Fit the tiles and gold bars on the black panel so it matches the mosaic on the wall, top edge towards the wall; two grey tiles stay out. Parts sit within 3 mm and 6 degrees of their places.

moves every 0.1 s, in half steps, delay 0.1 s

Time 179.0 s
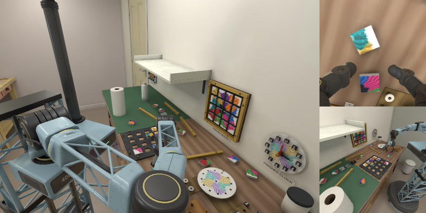C525 R510670423499600504573498568057t500458676i530618663m500539678r470625657e500584306

R544524451496490496500e480500477
R529524470497494497500i500505496
R515514486
hold
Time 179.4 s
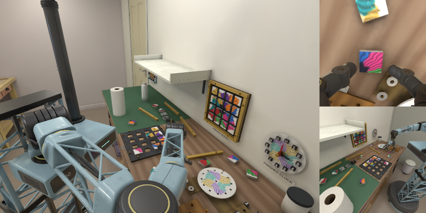C525 R520675412501600502567498574057t500458676i530616664m500539678r470625657e494584300

Ri500505496
Ri500505495
R499500499i500504496
hold
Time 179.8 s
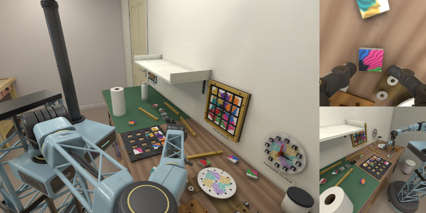C525 R521675411501600502567498574057t500458676i530622659m500539678r470625657e494584300

R499506499t500498500m500503500
R497518500
R497530500
R497536500e502522504
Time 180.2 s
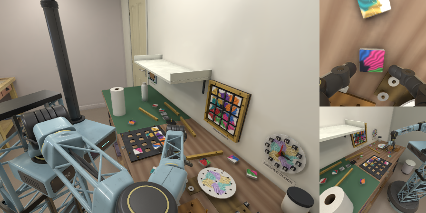C525 R520677411501600501567498574060t500457676i530625657m500540678r470625657e494584299

R499532499t500499500m500501500e500524503
R499524499e499522501
R500514500
hold
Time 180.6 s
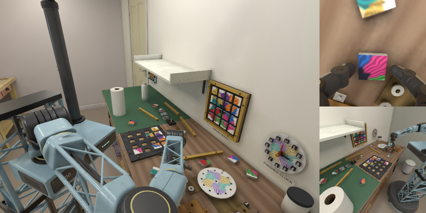C525 R520684411501600501567498574062t500457676i530625657m500541678r470625657e494589300

hold
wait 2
Rt500502500m500498500
Rt500505500m500495500
hold
